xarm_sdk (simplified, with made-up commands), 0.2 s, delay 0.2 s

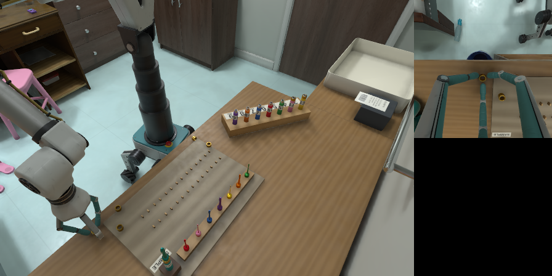R 294 -683 17, 0 0 -100, 67 74 0, 24, tips 0 -19 200, 16 9 199, -16 9 199. Base. Camera 724 -790 724, -31 60 -74, 89 45 -1
arm.set_servo_cartesian([294.4, -682.7, 17.0, 179.9, 0.0, 138.1])
arm.set_gripper_position(118)
arm.move_thumb(0.0, -18.5, 199.5)
arm.move_index(15.8, 9.3, 199.2)
arm.move_middle(-16.2, 9.4, 199.1)
base.move(0.0, 0.0, 0.0)

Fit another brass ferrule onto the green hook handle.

arm.set_servo_cartesian([294.0, -683.3, 13.4, 179.9, 0.1, 138.1])
arm.set_gripper_position(104)
arm.move_thumb(0.0, -15.5, 199.5)
arm.move_index(13.8, 8.3, 199.2)
arm.move_middle(-15.2, 8.4, 199.1)
base.move(-0.1, 0.0, 0.0)
